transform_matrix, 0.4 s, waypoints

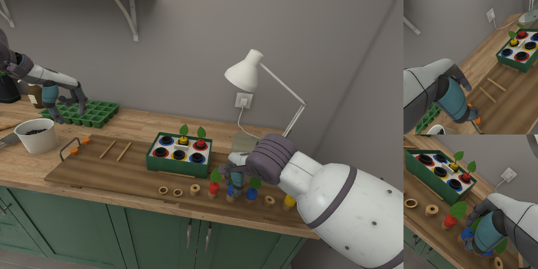R 609 -278 1005, 0 0 -100, 98 17 0, 28, tips 21 33 153, 33 82 155, 9 80 155. L 675 278 1151, 0 0 -100, -94 35 0, 28, tips 22 -25 153, 22 -91 155, 9 -54 93. Base. Camera 171 -193 1488, 82 6 -56, 13 -99 8
right matrix: -0.174 0.985 -0.004 0.609 0.985 0.174 -0.002 -0.278 -0.001 -0.005 -1.000 1.005; gripper: 0.028; thumb: 0.021 0.033 0.153; index: 0.033 0.082 0.155; middle: 0.009 0.080 0.155
left matrix: -0.349 -0.937 0.001 0.675 -0.937 0.349 0.000 0.278 0.000 -0.001 -1.000 1.151; gripper: 0.028; thumb: 0.022 -0.025 0.153; index: 0.022 -0.091 0.155; middle: 0.009 -0.054 0.093
base: 0.000 0.000 0.000

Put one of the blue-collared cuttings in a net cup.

right matrix: -0.174 0.985 -0.004 0.609 0.985 0.174 -0.002 -0.278 -0.001 -0.004 -1.000 1.009; gripper: 0.025; thumb: 0.021 0.032 0.153; index: 0.033 0.078 0.155; middle: 0.009 0.079 0.155
left thumb: 0.022 -0.024 0.153
